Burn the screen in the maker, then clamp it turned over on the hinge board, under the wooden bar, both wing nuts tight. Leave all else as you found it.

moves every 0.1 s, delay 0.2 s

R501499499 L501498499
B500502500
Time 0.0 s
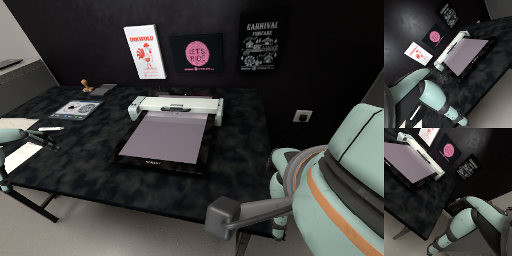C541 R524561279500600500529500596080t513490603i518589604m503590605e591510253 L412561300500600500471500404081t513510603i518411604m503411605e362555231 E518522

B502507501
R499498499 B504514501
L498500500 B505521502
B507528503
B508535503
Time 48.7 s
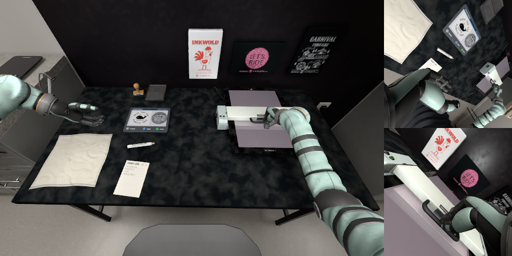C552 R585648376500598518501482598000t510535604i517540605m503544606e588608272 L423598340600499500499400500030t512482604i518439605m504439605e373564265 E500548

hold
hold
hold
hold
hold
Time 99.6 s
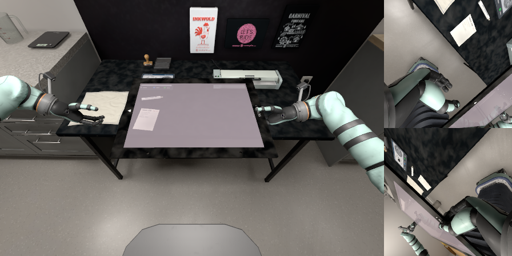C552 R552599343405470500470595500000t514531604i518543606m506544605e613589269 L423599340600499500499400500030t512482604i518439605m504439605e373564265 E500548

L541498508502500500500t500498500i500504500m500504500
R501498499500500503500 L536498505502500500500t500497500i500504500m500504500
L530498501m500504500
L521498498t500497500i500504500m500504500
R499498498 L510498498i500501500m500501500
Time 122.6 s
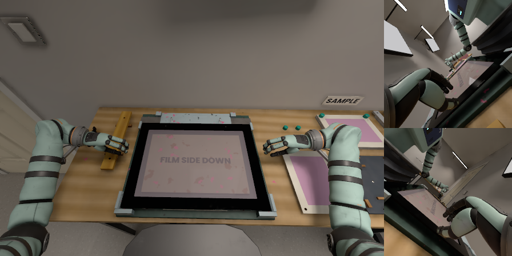C552 R565622320443582500419443511023t513522605i518557605m503557606e591616253 L438623321554584499416554500024t513479605i518443605m503442605e404614254 E500548

R502497513495516495500m500502500 L490497522501500516500t500506500i500494500m500494500
R502497513496516495500t500499500 L489497521501500517500t500502500i500499500m500498500
R502497512496516494500t500498500i500501500 L490497520501500517500t500507500i500494500m500493500
R502497512495516494500i500501500 L490497521501500517500t500502500i500499500m500499500
R502497513495516495500i500502500m500501500e485503506 L490498521500500517500t500506500i500494500m500494500
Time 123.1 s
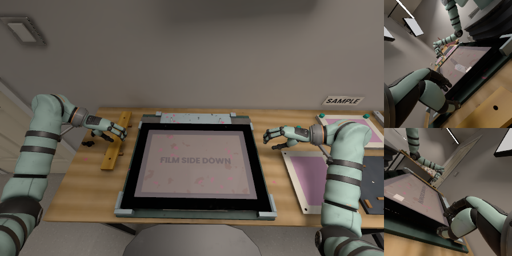C552 R567621327453588508421454540026t512520605i518559605m503559606e585618253 L432622333526597499403526501035t513484605i518437605m503437605e399605265 E500548

R502497513496516495500 L490500519500500515500t500501500i500498500m500499500
R501497513496516494500t500498500m500502500 L490508516501500510500t500507500i500493500m500493500e510495515
R501497513495516494500 L491514512501500505500t500507500i500493500m500493500e513501510
R502496513495516495500i500501500m500502500e496499505 L495510506t500507500
R502496513495516495500e502498503 L498503501
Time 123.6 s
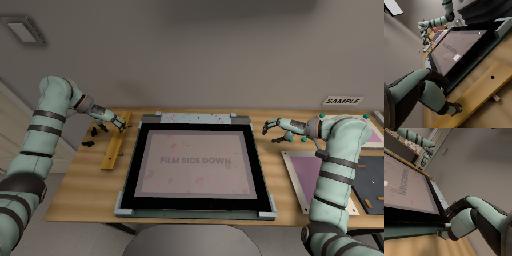C552 R568621335466593512433467567030t512518605i518561605m503561606e579620256 L425625344501600499400501501048t513491605i518430606m503430605e401598277 E500548

R502497513495516494500t501498500i500502500m500502500e500498505
R502497513496516494500
R501497513496516494500t500498500i500502500
R501497513495516494500e497497510
R502497513495516495500t500498500i500502500m500502500e498496511 L500499499
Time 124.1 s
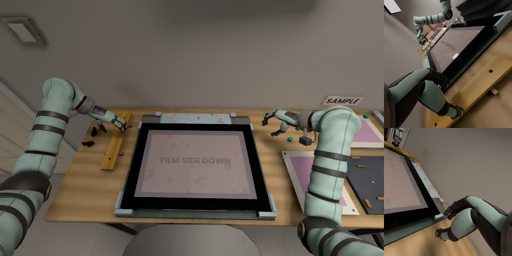C552 R570620343479597511455481587034t513516605i518563605m503563606e577619259 L424627345500600500400500501058t513496605i518426606m503426605e403598278 E500548

R502497514496515495500
R502498514496515494500t500498500
R502497513495516494500i500501500e498494514
R502497513495516494500t500498500i500502500m500501500e498493515
R503498514496515495500
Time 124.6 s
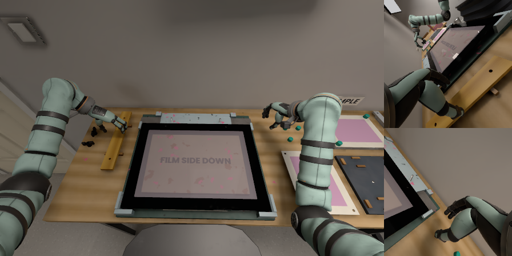C552 R571619351492600505482493598038t513514605i518565605m503565606e574617265 L424627345500600500400500501058t513496605i518426606m503426605e403598278 E500548

R505500516497510496500
R507502517498505498500
R506501511500502499500
R503499503
hold
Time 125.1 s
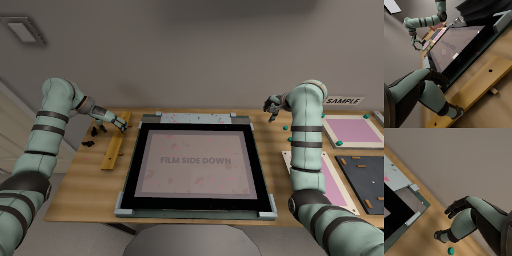C552 R574620360500600499501501600041t512512605i518567605m503566606e574612273 L424627345500600500400500501058t513496605i518426606m503426605e403598278 E500548

R500498499
hold
hold
hold
hold
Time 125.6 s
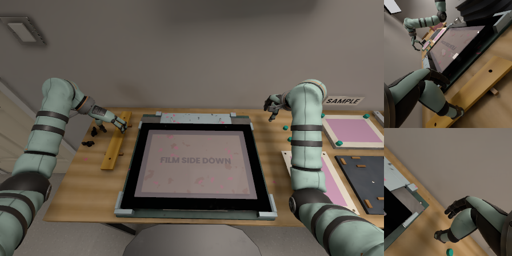C552 R574620361500600500501500600041t512512605i518567605m503566606e574612274 L424627345500600500400500501058t513496605i518426606m503426605e403598278 E500548

L500508500m500501500
L499518501t500495500i500503500m500502500
L500519500t500499500i500499500m501500500
L501516499t500495500i500503500m500502500
L500512499t500499500i500501500m500502500
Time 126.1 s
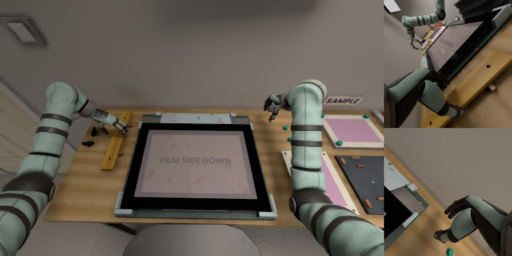C552 R574620361500600500501500600041t512512605i518567605m503566606e574612274 L424632345500600500400500501055t513494605i518427606m503427605e405599278 E500548

L500507499t500497500
Lt500491500i500506500m500504500
L501499499t500499500i500501500m500501500
Lt500494499i500505499m500503499
Lt500502500i500503500m500504500
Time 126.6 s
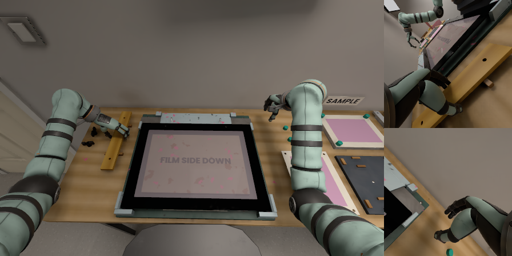C552 R574620361500600500501500600041t512512605i518567605m503566606e574612274 L424638345500600500400500501046t513488605i518431606m503430605e407601277 E500548

L500498499i500505500m500505500
Li500500501m500504500
Li500499500m500505500
Lm500502500
Lt500494499i500506499
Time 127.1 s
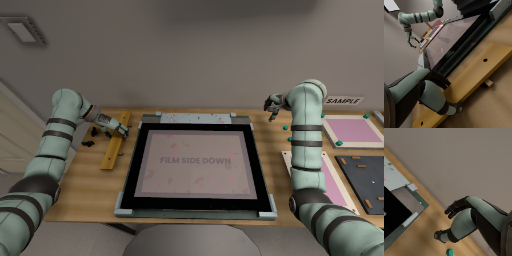C552 R574620361500600500501500600041t512512605i518567605m503566606e574612274 L424638345500600500400500501044t513490605i518434606m503435605e407601277 E500548

Lt501486498i500510499m500502499
Lt501482497i500512498m500504499
Lm500505498
Lt501483497i500512498m500507498
hold
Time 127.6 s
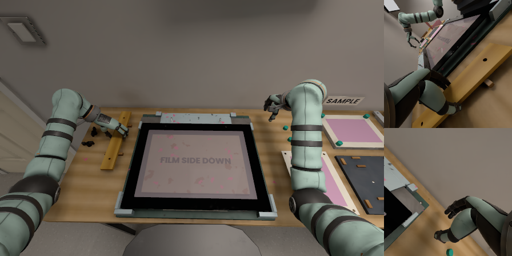C552 R574620361500600500501500600041t512512605i518567605m503566606e574612274 L424638345500600500400500501040t513488604i518436605m503435605e407601277 E500548

Lm500507499
L501495499
L502481498500497500500
L504467497500494500500
L511469496500490500500e496500496
L518479497500486500500
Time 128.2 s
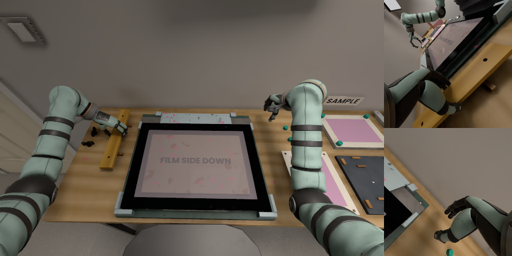C552 R574620360500600500501500600041t512512605i518567605m503566606e574612274 L425632345500600500400500498039t513488604i518437605m503436605e405601277 E500548

L524486499500484499500
L528490500500483499500
L529492499500482500500
L529491499500482500500
L528491499500482499500e515511497
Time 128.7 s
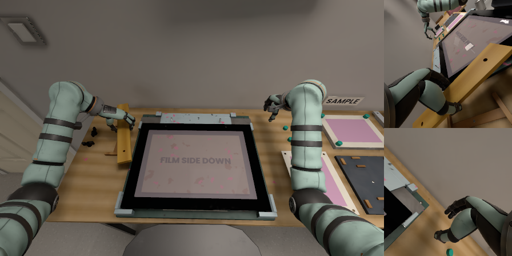C552 R574620361500600500501500600041t512512605i518567605m503566606e574612274 L436624345500600500405500470039t513488604i518437605m503436605e406604273 E500548

L528491499500482499500e517511498
L529491499500482500500e517509499
L529491499500482500500
L529492501500482500500
L530493503501482500500
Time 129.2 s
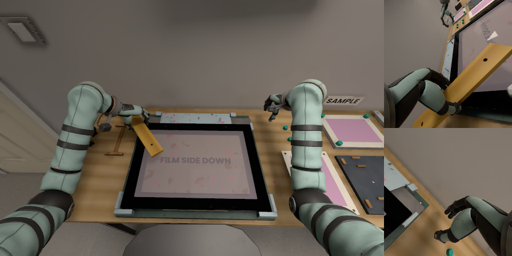C552 R574620361500600500501500600041t512512605i518567605m503566606e574612274 L452620345500600499421500438039t513488604i518437605m503436605e414609271 E500548

L532495506501482500500
L533498510500482500500e531502509
L534499512500483500500e529499511
L534498512500483500500e518493515
L533498512500482500500e511488518
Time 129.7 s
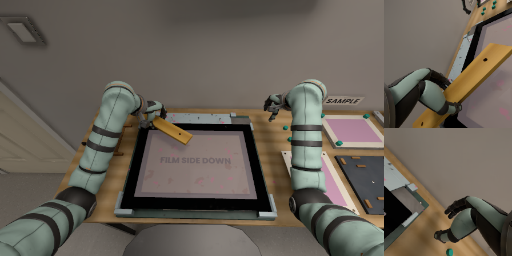C552 R574620361500600500501500600041t512512605i518567605m503566606e574612274 L469618349500600499448499415039t513488604i518437605m503436605e426611274 E500548

L533498512501482500500e511484520
L533499512501482500500e513482522
L533499511500482500500e516480523
L531500511500484500500e517479522
L529502510500487499500e517479519
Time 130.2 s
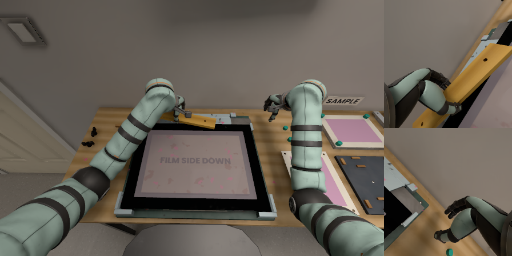C552 R574620361500600500501500600041t512512605i518567605m503566606e574612274 L488618357499600500480500402039t513488604i518437605m503436605e435605284 E500548

L524504508500491499500e513481516
L518504505501495500500e510483513
L510502502e504488508
L503499500500499499500e499493505
Le499496503
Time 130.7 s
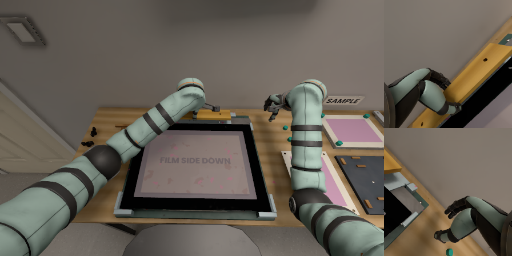C552 R574620360500600500501500600041t512512605i518567605m503566606e573612274 L502620362499600500498500400039t513488604i518437605m503436605e443594294 E500548

hold
hold
L499499499
hold
hold
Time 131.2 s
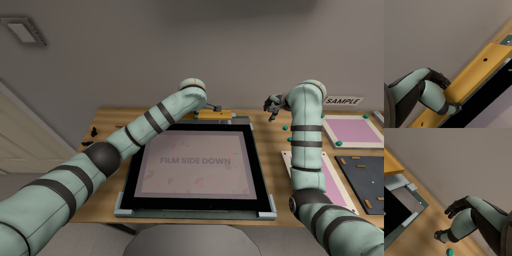C552 R574620361500600500501500600041t512512605i518567605m503566606e573612274 L503621362500600500499500400039t513488604i518437605m503436605e443593295 E500548

hold
hold
L498498499
hold
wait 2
L499501499
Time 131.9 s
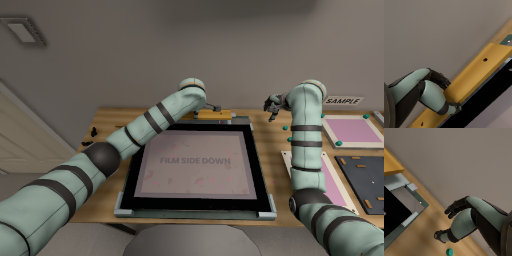C552 R574620361500600500501500600041t512512605i518567605m503566606e574612274 L502621362500600500499500400039t513488604i518437605m503436605e442593295 E500548

L499503498
L499504498
L499504499
L499502499
hold
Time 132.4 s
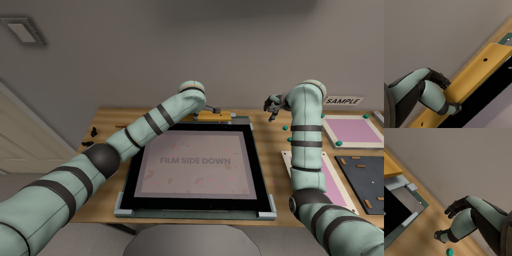C552 R574620361500600500501500600041t512512605i518567605m503566606e574612274 L502623362500600500499500400039t513488604i518437605m503436605e442593295 E500548

hold
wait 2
L499499499
L500501499
L500503499500501501500
L499503499
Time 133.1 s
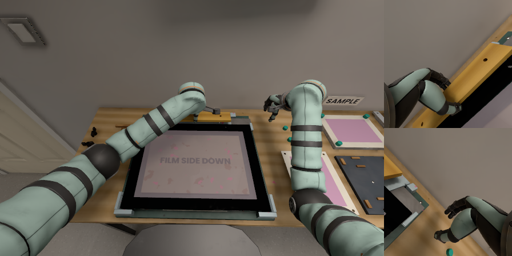C552 R574620361500600500501500600041t512512605i518567605m503566606e574612274 L502624362500600500499500400039t513488604i518437605m503436605e442594295 E500548

L499503499500500500500
L499503499
L500503499
L500503499
L499503498
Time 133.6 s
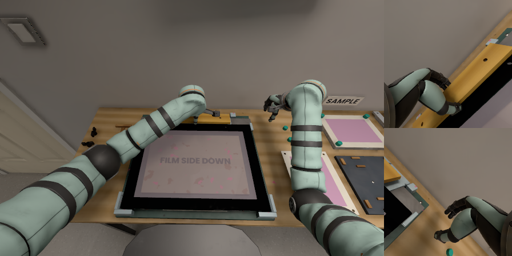C552 R574620361500600500501500600041t512512605i518567605m503566606e574612274 L502627362499600500498500400039t513488604i518437605m503436605e442594294 E500548

L499503498
L499503499
L499503499
L499503499
L499503499
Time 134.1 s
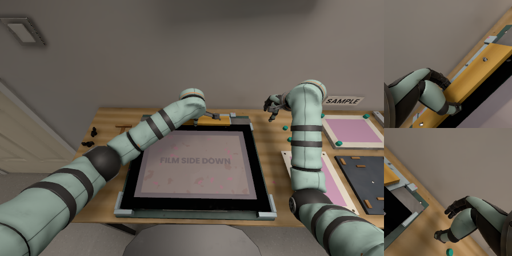C552 R574620361500600500501500600041t512512605i518567605m503566606e574612274 L502630362499600500498500400039t513488604i518437605m503436605e443595294 E500548

L499502499
hold
Lt500483497i498512498m501507498
hold
hold
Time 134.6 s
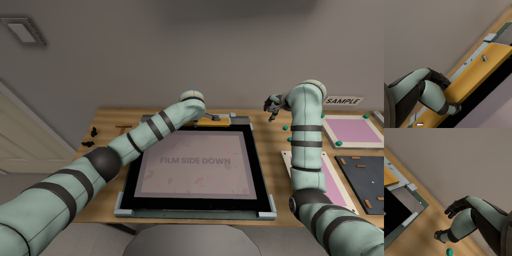C552 R574620361500600500501500600041t512512605i518567605m503566606e574612274 L502632362499600500498500400039t513488604i518437605m503436605e442595293 E500548

hold
Lt500491499i500506499m500503499
Lt501500500i501500500m499500500
Lt500501500i500499500m500499500
Lt500501500i500498500m500498500
Lt500501500i500498500m500498500
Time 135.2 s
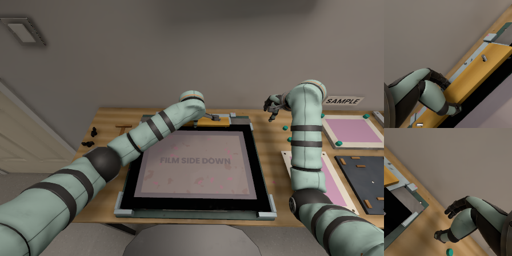C552 R574620361500600500501500600041t512512605i518567605m503566606e574612274 L502632362499600500498500400042t513490604i517436605m503435605e442595293 E500548

Lt500502500i500497500m500497500
Lt500504500i500495500m500495500
Lt500503500
Lt500501500i501497500
Lt500499500
L497488498
L492468498e492492507
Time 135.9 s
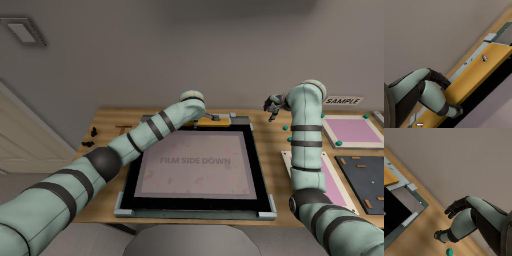C552 R574620361500600500501500600041t512512605i518567605m503566606e574612274 L502632362499600500498500400051t513493605i517430605m504430605e442595293 E500548

L482464497500504500500t500499500i500501500m500501500e479490508
L468478496500510500500t500499500e464495502
L459491496500515500500t500497500
L454498495500518500500t500492500i500505500m500502500
L454500495500518499500t500498500i500501500m500501500
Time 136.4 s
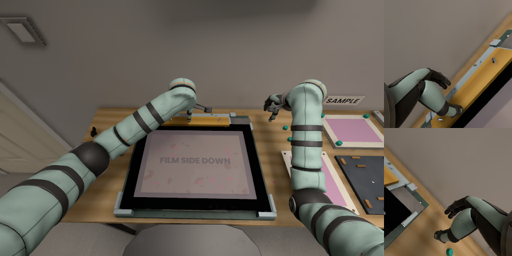C552 R574620361500600500501500600041t512512605i518567605m503566606e573612274 L494620361499600500491500400050t513492605i518430605m504430605e433593295 E500548

L454500495499518500500t500493500i500505500m500503500
L454500495499519500500t500501500i500499500m500501500
L455500496500518500500
L455501495500518500500i500499500m500501500
L455501495500518500500t500501500
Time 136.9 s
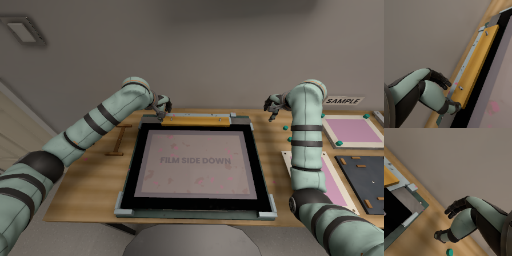C552 R574620361500600500501500600041t512512605i518567605m503566606e574612274 L470620359500600500457500410040t513486605i518434605m504432605e408591287 E500548

L455500496500518500500t500498500i500502500
L455500496500519500500t500492499i500505499m500502499
L455501495500519500500t500498500i500501500m500501500
L456501495500519501500t500501500i500501500m500501500
L456501495500518501500t500502500m500501500
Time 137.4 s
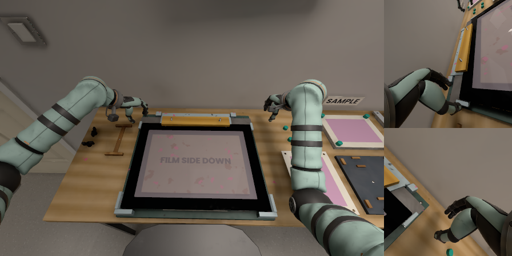C552 R574620361500600500501500600041t512512605i518567605m503566606e574612274 L445621357500600500429500430039t513486604i518435605m504433605e392586278 E500548

L455500495500518500500
L456500495499519500500t500499500i500501500m500500501
L456500495500519501500t500493499i500504499m500501500
L456501495500518501500t500499500i500501500m500500501
L457501495500518501500t500495500i500504500m500502500
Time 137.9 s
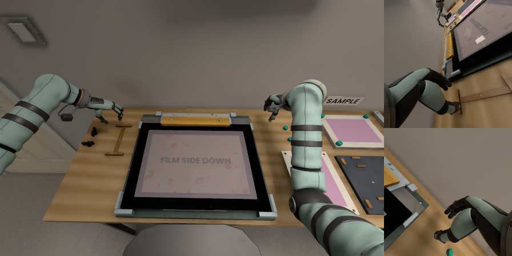C552 R574620361500600500501500600041t512512605i518567605m503566606e574612274 L419623354501600500409501459038t513485604i518436605m504435605e386582276 E500548

L463506495500515501500t500502501i500500501m500502500
L472514496500509501500
L483515497499504501500t500503500
L494507498i500499500
L500501499500501502500
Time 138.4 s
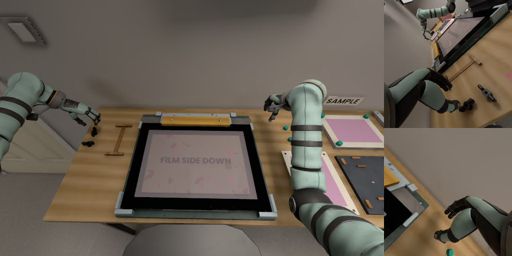C552 R574620361500600500501500600041t512512605i518567605m503566606e574612274 L398627352501600501401501487033t513483605i518438606m504437605e389577281 E500548

hold
hold
hold
hold
hold
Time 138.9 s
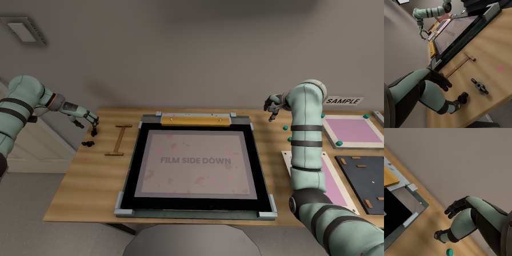C552 R574620361500600500501500600041t512512605i518567605m503566606e574612274 L396629352500600500401500489035t513484604i518437606m504437605e390577283 E500548

hold
L502498499
hold
L502498498
hold
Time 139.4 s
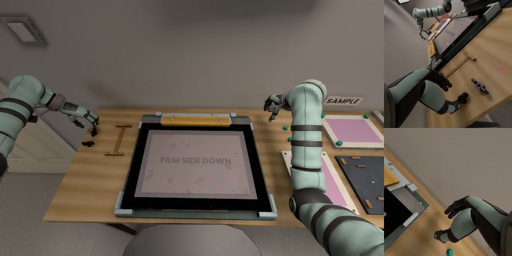C552 R574620361500600500501500600041t512512605i518567605m503566606e574612274 L396629352500600500401500488035t513484604i518437606m504437605e390577283 E500548

hold
L501507499500499500500t500498500i500502500
L501517499t501494499i500505499m500502499
L501518499500499500500t500495500i500504500m500505500
L502515499i500503500m500502500
